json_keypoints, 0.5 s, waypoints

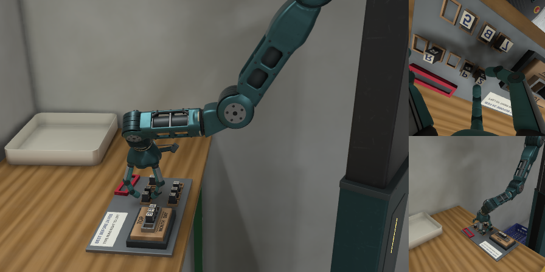R 481 136 46, 0 0 -100, -45 89 0, 97, tips 0 -115 131, 23 14 152, -24 14 153. Base. Camera -364 1090 780, 51 -76 -41, -83 -56 -1
{"arm": {"points": [481.7, 136.6, 165.6, 507.5, 84.2, 45.6, 455.0, 188.5, 45.6], "thumb": [0.0, -115.4, 131.4], "index": [23.5, 13.5, 152.4], "middle": [-23.8, 13.8, 152.7]}, "base": [0.0, 0.0, 0.000]}

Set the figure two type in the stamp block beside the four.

{"arm": {"points": [481.2, 136.9, 164.0, 506.1, 88.9, 44.2, 457.2, 184.1, 43.8], "thumb": [0.0, -116.2, 130.7], "index": [17.4, 9.5, 153.4], "middle": [-17.8, 9.8, 153.7]}, "base": [0.7, 0.0, 0.000]}
